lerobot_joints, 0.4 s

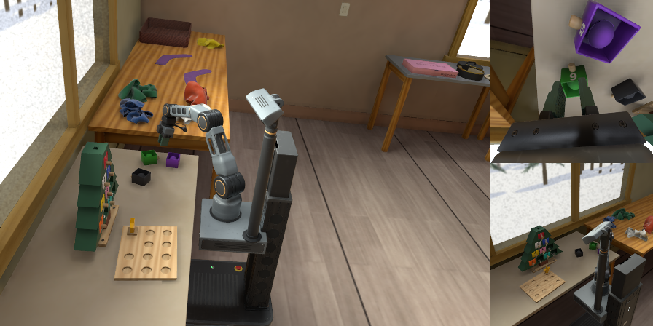R joints 52 30 81 12 67 -82, 413 -388 113, 18 9 -98, -43 90 0, 26. Torso joints 393. Base. Camera 221 1678 1261, -11 -85 -51, -99 5 13
{"j1.pos": 51.8, "j2.pos": 30.0, "j3.pos": 80.8, "j4.pos": 12.5, "j5.pos": 67.1, "j6.pos": -82.2, "grip.pos": 27, "t1.pos": 392.6, "forward.pos": 0.0, "left.pos": 0.0, "turn_left.pos": 0.0}

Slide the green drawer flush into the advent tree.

{"j1.pos": 51.0, "j2.pos": 32.4, "j3.pos": 84.0, "j4.pos": 13.0, "j5.pos": 61.2, "j6.pos": -82.4, "grip.pos": 27, "t1.pos": 392.6, "forward.pos": 0.1, "left.pos": 0.0, "turn_left.pos": 0.0}
